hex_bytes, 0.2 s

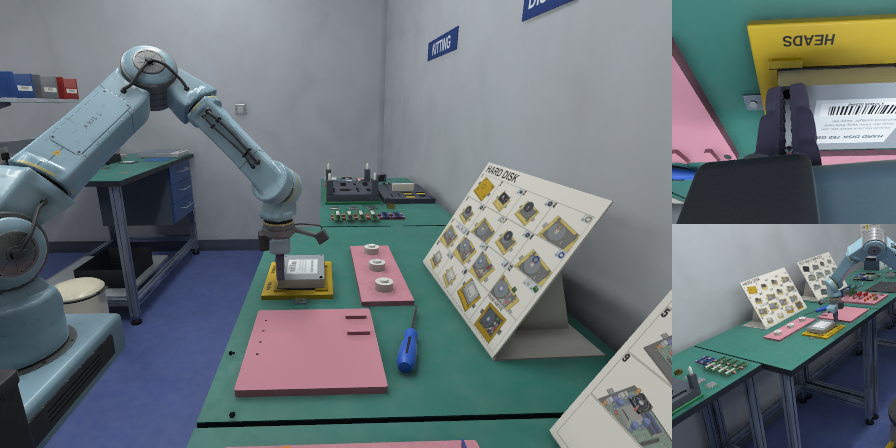R -121 347 793, -1 100 0, -21 0 98, 5. Base. Camera 1219, 0 29 96, 100 0 0

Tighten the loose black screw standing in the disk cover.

7F98058008097FE828FFF800800800
